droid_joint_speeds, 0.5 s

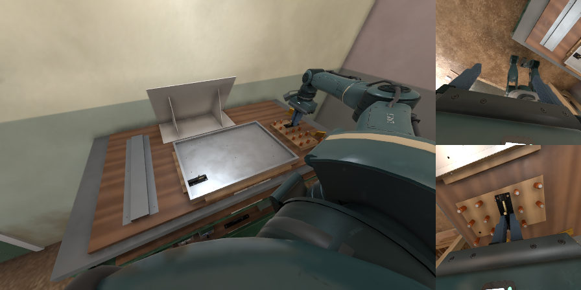R joints 98 85 -106 50 96 -84 -106, 329 -725 90, 1 0 -100, 94 -33 1, 9. L joints 151 55 -113 110 -49 105 -126, 333 249 372, 0 0 -100, 0 -100 0, 110. Torso joints 387. Base. Head -39 42. Camera 94 -53 482, 58 -47 -67, -63 -78 0

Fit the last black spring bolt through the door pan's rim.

[0.03, 0.22, 0.07, 0.52, -0.13, -0.03, 0.30, 1.00, 0.00, 0.00, 0.00, 0.00, 0.00, 0.00, 0.00, 0.00, 0.000, 0.000, -0.001, 0.000, 0.00, 0.00]
